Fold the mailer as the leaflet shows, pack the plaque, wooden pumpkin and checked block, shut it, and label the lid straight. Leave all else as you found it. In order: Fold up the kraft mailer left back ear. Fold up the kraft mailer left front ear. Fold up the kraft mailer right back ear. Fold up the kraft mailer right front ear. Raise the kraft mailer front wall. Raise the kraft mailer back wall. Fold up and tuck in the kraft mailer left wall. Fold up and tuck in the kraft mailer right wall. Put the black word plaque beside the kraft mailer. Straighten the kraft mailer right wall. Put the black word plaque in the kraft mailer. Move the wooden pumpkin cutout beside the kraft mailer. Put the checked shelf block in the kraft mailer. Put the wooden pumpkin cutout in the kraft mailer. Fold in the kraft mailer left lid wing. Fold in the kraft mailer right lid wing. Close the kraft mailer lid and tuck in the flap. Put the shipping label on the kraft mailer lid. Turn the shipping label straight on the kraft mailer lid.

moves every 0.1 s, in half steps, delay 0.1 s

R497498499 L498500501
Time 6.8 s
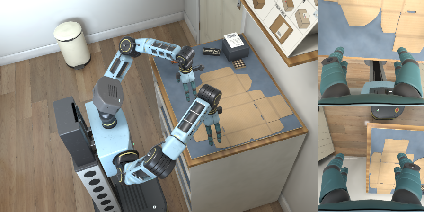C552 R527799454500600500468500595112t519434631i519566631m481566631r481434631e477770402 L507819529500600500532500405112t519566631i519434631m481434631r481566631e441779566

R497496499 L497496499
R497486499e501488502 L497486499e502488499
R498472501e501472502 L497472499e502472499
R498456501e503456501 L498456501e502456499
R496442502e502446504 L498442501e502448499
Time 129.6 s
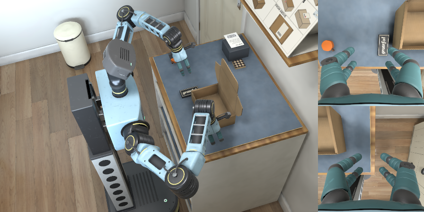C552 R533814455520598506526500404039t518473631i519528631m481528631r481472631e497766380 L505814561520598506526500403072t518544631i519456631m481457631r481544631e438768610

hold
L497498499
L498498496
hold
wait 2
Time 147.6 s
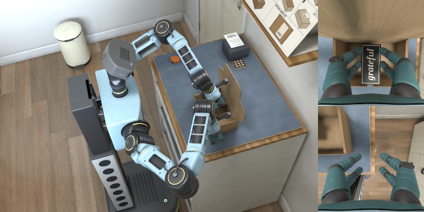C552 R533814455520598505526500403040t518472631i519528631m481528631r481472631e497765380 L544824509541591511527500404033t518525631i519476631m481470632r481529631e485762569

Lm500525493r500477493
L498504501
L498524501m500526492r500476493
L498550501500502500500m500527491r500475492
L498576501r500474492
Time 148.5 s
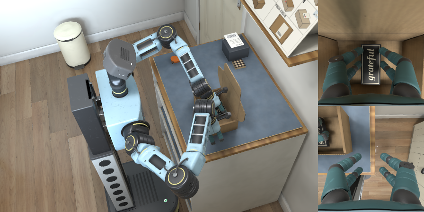C552 R533814455520598505526500403040t518472631i519528631m481528631r481472631e497765380 L545840509541591511526500403033t518525631i519476631m481471632r481529631e488768568

L496532502m500531489r500471491
L498518501
Lm500532488r500470490
Lr500469489
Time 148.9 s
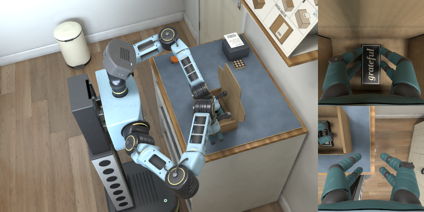C552 R533814455520598506526500403040t518472631i519528631m481528631r481472631e497765380 L545845509541591511526500403033t518525631i519476631m481471632r481529632e489771567

Lm500533488r500468489
Lm500534487
Lr500467488
L498500501m500535486
Lr500466488
Lm500536486r500465487
Lm500537485
Lr500464486
Lm500538484
Lr500463486
Lm500539483r500463485
Lt500508500i500491500m500532487r500469488
Lt500512500i500487500m500528489r500474491
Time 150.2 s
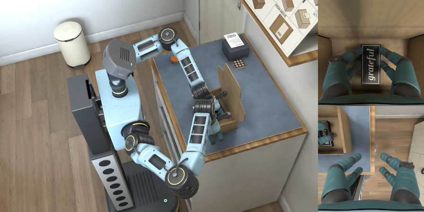C552 R533814455520598506526500403040t518472631i519528631m481528631r481472631e497765380 L545845509541591511526500403033t518525631i519475631m481471632r481529632e489771567

Lt500511500m500526490r500475491
Lm500525490r500477492
Lm500524491r500478492
L498498501m500522492r500480493
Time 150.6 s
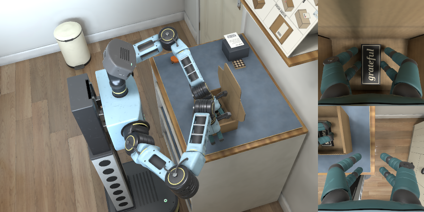C552 R533814455520598506526500403040t518472631i519528631m481528631r481472631e497765380 L545845509541591511526500403057t518537631i519464631m481471631r481529631e489771567

Lm500521493r500481494
Lm500519494r500482494
Lm500517495r500482495
Lm500516495r500483495
Lm500514496r500485496
Lm500513496r500486496
Lm500511497r500487497
Lm500510498r500489498
Lm500509498r500490498
Lm500507499r500491499
Lm500506499r500493499
Lm500505499r500494499
Lm500503500r500495499
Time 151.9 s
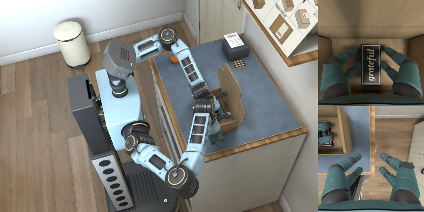C552 R533814455520598506526500403040t518472631i519528631m481528631r481472631e497765380 L545845509541591511526500403058t518537631i519463631m481470630r481530630e489771567

Lm500502500r500496500
Lm500501500r500498500
Lm500501500r500499500
L496494502m500499500r500501500
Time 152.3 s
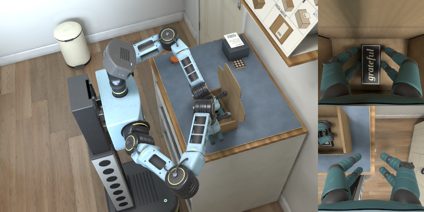C552 R533814455520598506526500403040t518472631i519528631m481528631r481472631e497765380 L545845509541591511526500403058t518537631i519463631m481469630r481531631e489771567

L495472504m500498500
L492444512500498500500m500497500r500502500
L485414529500496500500m500496500r500504500
L474398548500492500500r500505500
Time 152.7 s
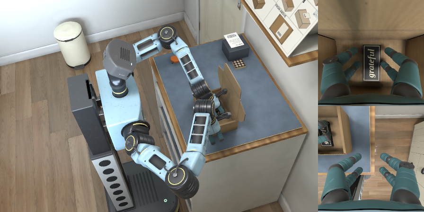C552 R533814455520598506526500403040t518472631i519528631m481528631r481472631e497765380 L545840510541591511526500404058t518537631i519463631m481467631r481532631e488770568

L458406575500488500500m500497500
L446424598501484502500
L437450615501480502500
L435472625501476502500
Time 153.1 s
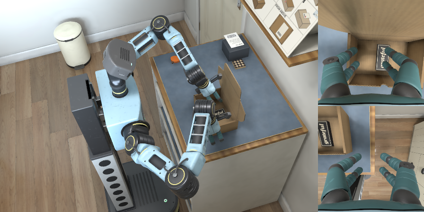C552 R533814455520598506526500403040t518472631i519528631m481528631r481472631e497765380 L538826521540591514533500405058t518537631i519463631m481464631r481536631e481763578

L433488630500474500500e415496592
L433498632501474502500
L436504633501474502500
L439508634500472504500
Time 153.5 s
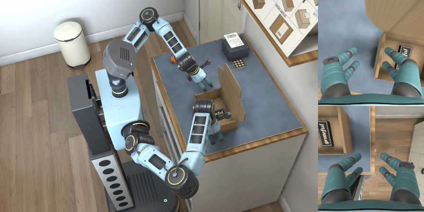C552 R533814455520598506526500403040t518472631i519528631m481528631r481472631e497765380 L528823542538591519545499411058t518537631i519463631m481464631r481536631e467762593

L441512635500472504500
L443514634500472504500
L443516634501470502500
L441518635501468502500e392546543
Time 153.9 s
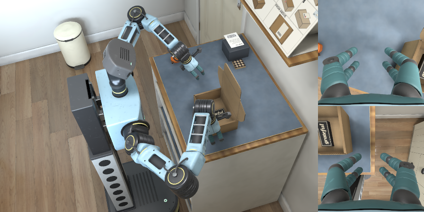C552 R533814455520598506526500403040t518472631i519528631m481528631r481472631e497765380 L519825564533591523558499418058t518537631i519463631m481464631r481536631e451767606

L441520633502466499500e391550535
L441520633504468498500e393556525
L438520632504470498500e395562516
L438520632504474500500
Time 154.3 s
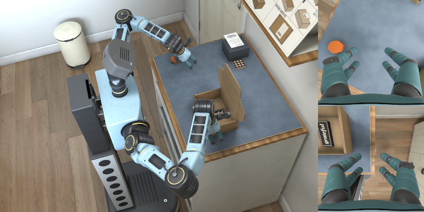C552 R533814455520598506526500403040t518472631i519528631m481528631r481472631e497765380 L510828585530591529571499430058t518537631i519463631m481464631r481536631e432775612

L435520631504478500500
L439524625503482501500
L447534604
L459542578
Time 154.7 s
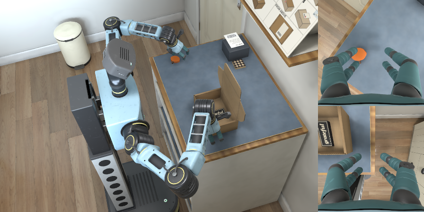C552 R533814455520598506526500403040t518472631i519528631m481528631r481472631e497765380 L500831606526591533579499438058t518537631i519463631m481464631r481536631e415786613

L474542548
L485536525
L493522510
hold
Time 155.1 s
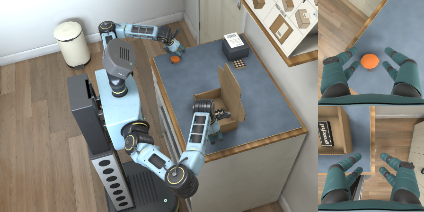C552 R533814455520598505526500403040t518472631i519528631m481528631r481472631e497765380 L496838614525591534580500440058t518537631i519463631m481464631r481536631e407790611

L497502499500498500500
L497500499
hold
Lt500501500i500499500m500499500r500502500
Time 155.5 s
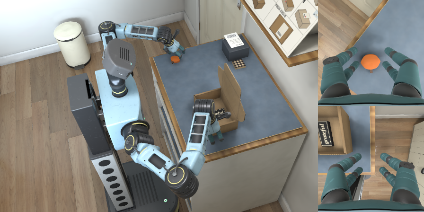C552 R533814455520598505526500403040t518472631i519528631m481528631r481472631e497765380 L496839614525591534580500440058t518537631i519463631m481464631r481536631e407791611

L498502501500498500500t500512500i500488500m500488500r500512500
L495506504502494499500
L494518507502492499500t500509500
L495530504i500496500m500495500r500505500
L496534502
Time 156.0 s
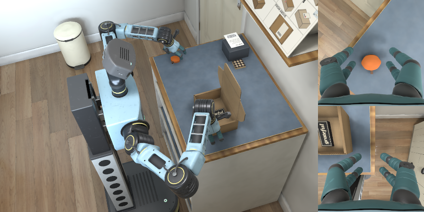C552 R533814455520598505526500403040t518472631i519528631m481528631r481472631e497765380 L495840615524591535582500442079t518548631i519453631m481453631r481546631e407791611

L497534499
L497524499
hold
hold
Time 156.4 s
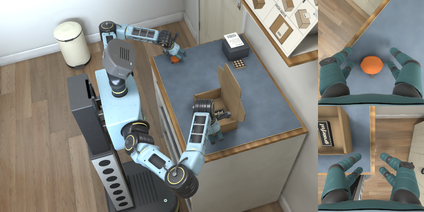C552 R533814455520598505526500403040t518472631i519528631m481528631r481472631e497765380 L495845615524590535582500443081t518549631i519452631m481451631r481548631e407791611

hold
Lt500499500i500501500m500502500r500498500
Lt500488500i500512500m500513500r500487500
hold
Lt500489500i500512500m500513500r500487500
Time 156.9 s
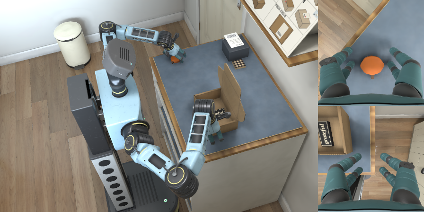C552 R533814455520598505526500403040t518472631i519528631m481528631r481472631e497765380 L495846615524590535582500443076t518546631i519454631m481454631r481548631e407791611

Lt500490500i500511500m500512500r500487500
Lt500495500i500505500m500505500r500489500
Lt500495500i500505500m500505500r500495500
L498502501500500500500t500498500
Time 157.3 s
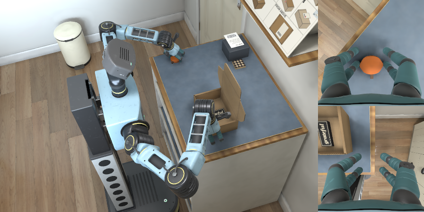C552 R533814455520598505526500403040t518472631i519528631m481528631r481472631e497765380 L495846615524590535582500443049t518532631i519467631m481465631r481537631e407791611

Lt500493498i500511498m500512498r500488499
Lt500488497i500519496m500521496r500479497
Lt500488497i500519495m500523495r500476496
Lt500504501i500494501m500503500r500492500
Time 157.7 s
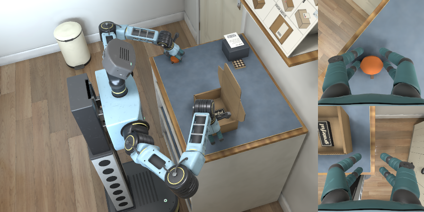C552 R533814455520598505526500403040t518472631i519528631m481528631r481472631e497765380 L495846615524591535582500443027t518523629i519480629m481468631r481537631e407791611

Lt500509502m500503500r500491500
L500486496500502500500m500504500r500490500
L503460492500506500500r500488500e504504498
L517440466502524499500m500507500r500488499e508500503
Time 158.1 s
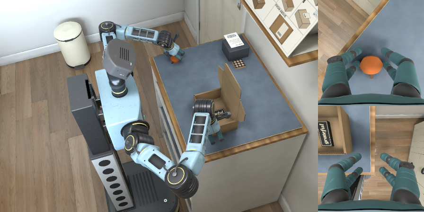C552 R533814455520598505526500403040t518472631i519528631m481528631r481472631e497765380 L495845615524591535582500443041t518529631i519472631m481466631r481535632e407791611

L533432429504548498500m500509499r500487498
L549438396504568498500m500510499r500487498
L559450376501580497500m500512499r500487498
L564460367501584497500m500513499r500486498
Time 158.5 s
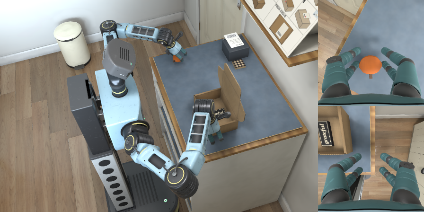C552 R533814455520598505526500403040t518472631i519528631m481528631r481472631e497765380 L501835604533590529565500424043t518529631i519471631m481464632r481533632e409790612

L567464363499586498500m500514498
L562466363499588498500m500515498r500485497
L559466365499588498500m500516497e577448500
L553470367497588499500m500518497r500484497e577446495
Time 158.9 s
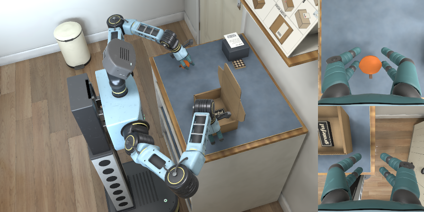C552 R533814455520598505526500403040t518472631i519528631m481528631r481472631e497765380 L512829582543590511523501403043t518530631i519471631m481464632r481533632e420783613

L551470373497588499500e579446490
L548474374497588499500m500520496r500483496e583452484
L548476374497588499500r500482496e589456478
L545480373498588501500m500521495e597462471
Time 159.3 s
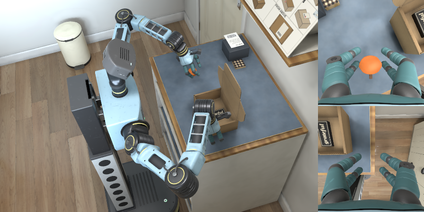C552 R533814455520598505526500403040t518472631i519528631m481528631r481472631e497765380 L521825561543590489474501403043t518530631i519471631m481465632r481533632e433774612

L544482372498586501500m500522495r500481495e604468463
L543486370499586503500m500523495r500480495e613472450
L544488367502586504500m500523495r500479495
L549492367502588504500m500524494r500478495
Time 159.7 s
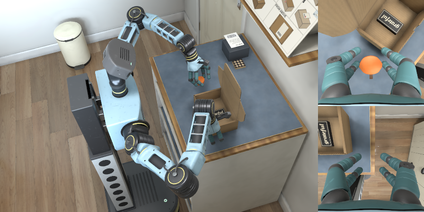C552 R533814455520598505526500403040t518472631i519528631m481528631r481472631e497765380 L528822541531591472433500426043t518530631i519471631m481466631r481534631e450768607

L554494369501588502500m500525494r500477495
L552504388497576499500
L542516419495556498500m500526493r500476494
L526520451495534498500m500527493r500475494
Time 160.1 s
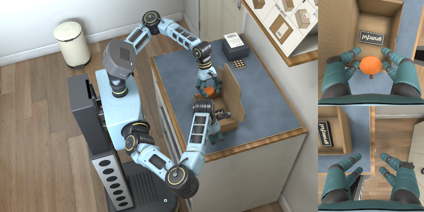C552 R533814455520598505526500403040t518472631i519528631m481528631r481472631e497765380 L536822521514592462407499463043t518530631i519471631m481466631r481534631e469768594

Lm500528493r500474494
Lr500474493
L499502498m500529492r500473493
Lm500530492r500472493
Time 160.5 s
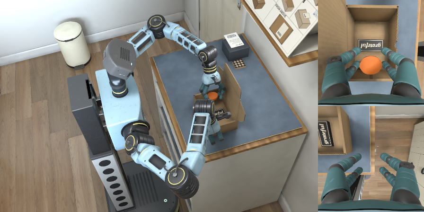C552 R533814455520598505526500403040t518472631i519528631m481528631r481472631e497765380 L539824517510591459404499474043t518530631i519471631m481466631r481534631e475771590

Lr500472492
L499506503m500531491r500471492
L498528505m500532491r500470492
L498554505499500498500r500469491
L497576503m500533490e505526502
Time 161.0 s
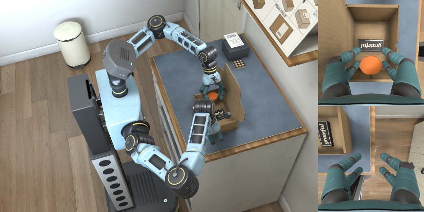C552 R533814455520598505526500403040t518472631i519528631m481528631r481472631e497765380 L539826517511591459404499473043t518530631i519471631m481467631r481534631e475771590

L497588503r500468490
L496582502m500534489
L496566502m500535489r500467490
L498546501r500466489
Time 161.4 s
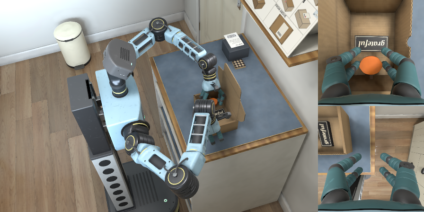C552 R533814455520598505526500403040t518472631i519528631m481528631r481472631e497765380 L539839518511591459404500474043t518530631i519471631m481467631r481534631e476776590

L498532501m500536488
L498518501r500465489
Lm500537487r500464488
hold
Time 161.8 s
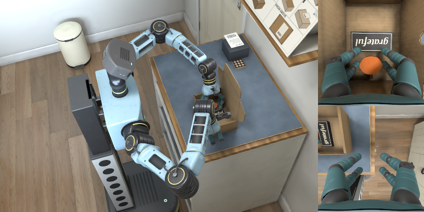C552 R533814455520598505526500403040t518472631i519528631m481528631r481472631e497765380 L539845518511591459404500474043t518530631i519471631m481467631r481534631e477779590

Lm500538486r500463487
Lm500539486r500462487
L498500501
Lm500540485r500461486
hold
Lm500541485r500460485
Lr500459485
Lm500542484
Lr500458484
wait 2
R498500501 Lt500510500i500490500m500534488r500466488
L498494501t500514500i500486500m500529491r500470491
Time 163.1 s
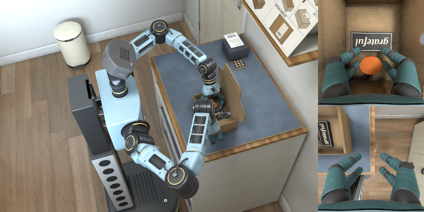C552 R533814455520598505526500403040t518472631i519528631m481528631r481472631e497765380 L539845518511591459404500474043t518530631i519471631m481467631r481534631e477779590

L498474501m500527492r500472492
L496446502m500526493r500474493
L496410502m500524493r500475493
L493384503502496499500m500522494r500477494
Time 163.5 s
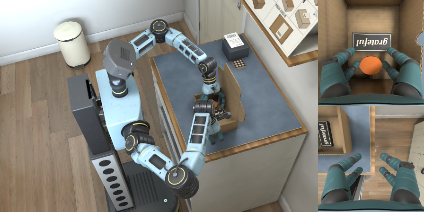C552 R533814455520598505526500403040t518472631i519528631m481528631r481472631e497765380 L539842518511591459404500473069t518543631i519458631m481467631r481534631e476778590

L485378511503486501500m500521495r500479495
L478390524503474503500m500519495r500480495e467444515
L468422535504464505500m500518496r500482496e458452524
L465454543504458505500m500516496r500484496e454462528
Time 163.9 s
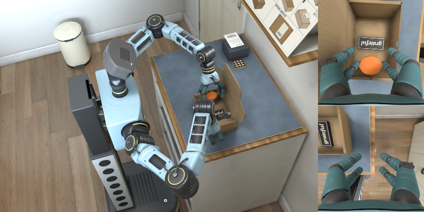C552 R533814455520598506526500403040t518472631i519528631m481528631r481472631e497765380 L537824519514591461405500467070t518543631i519457631m481466631r481534631e473770592

L462478546506454504500m500515497r500486497
L461488549506452504500m500513497r500488497
L460492547506450504500m500511498r500489498
L460494547505450506500m500510498r500491498
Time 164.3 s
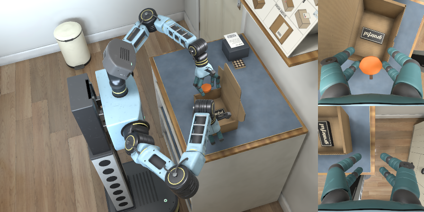C552 R533814455520598506526500403040t518472631i519528631m481528631r481472631e497765380 L532818526521592468416500445070t518543631i519457631m481466631r481534631e465764597

L460494547505450506500m500508499r500492499
L460494547507452506500m500506499r500494499
L460494547507452506500m500505500r500495500
L461492544505452506500m500503500r500497500
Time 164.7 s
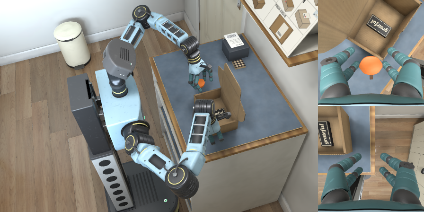C552 R533814455520598506526500403040t518472631i519528631m481528631r481472631e497765380 L526817534526594477435499424070t518543631i519457631m481465631r481535631e457762601

L462494546503450507500m500502500r500498500e460488514
L462494546503450507500m500500501r500499500
L460494547503450507500m500499500r500501500
L462492546503452507500m500498500r500503500
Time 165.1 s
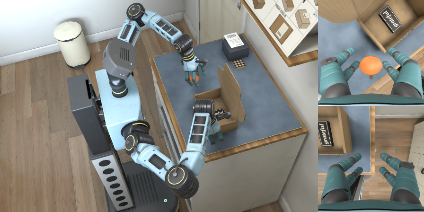C552 R533814455520598505526500403040t518472631i519528631m481528631r481472631e497765380 L520816542527595486458499409070t518543631i519457631m481464631r481535631e450761603

L462492546502452508500m500497500r500504500
L462494546502452508500m500495500r500506500
L462494546502450508500m500494500
L462494546503450507500r500504500
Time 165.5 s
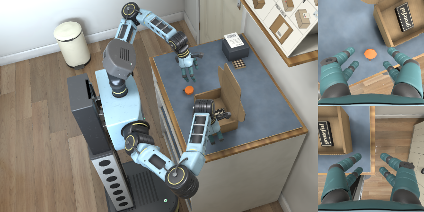C552 R533814455520598505526500403040t518472631i519528631m481528631r481472631e497765380 L514815550526596494484499401070t518543631i519457631m481461631r481539631e444761606

L462494546503450507500
L463494544502452508500
L468494537501460506500r500501500
L476496529502470504500e480500505
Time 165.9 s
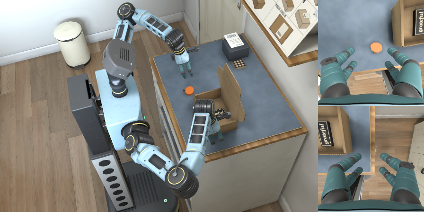C552 R533814455520598505526500403040t518472631i519528631m481528631r481472631e497765380 L508814557523597502512499401070t518543631i519457631m481457631r481542631e439763608

L484496518502482504500
L491498509
hold
hold
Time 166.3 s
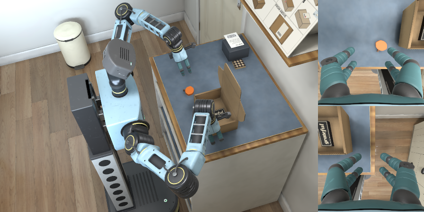C552 R533814455520598505526500403040t518472631i519528631m481528631r481472631e497765380 L505814561520598505526500403070t518543631i519457631m481457631r481543631e436763608

hold
B499501496
B497504485
B493508469
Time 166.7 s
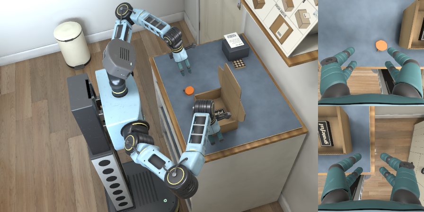C552 R533814454520598505525500403040t518472631i519528631m481528631r481472631e496765380 L505814561520598505525500403070t518543631i519457631m481457631r481543631e437763608

B489511454
B487514443
B486517435
B485518430
